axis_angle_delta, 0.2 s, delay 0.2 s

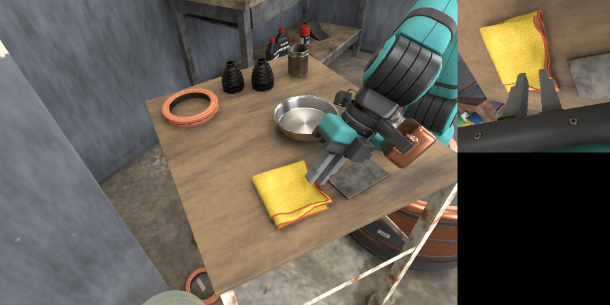R 555 409 855, 53 13 -84, -82 -19 -54, 16. Camera 681 778 1297, 6 -72 -69, -99 4 -13

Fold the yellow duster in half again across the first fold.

position: 2.0 1.9 1.2; rotation: 0.17 -0.87 -0.46 9.6
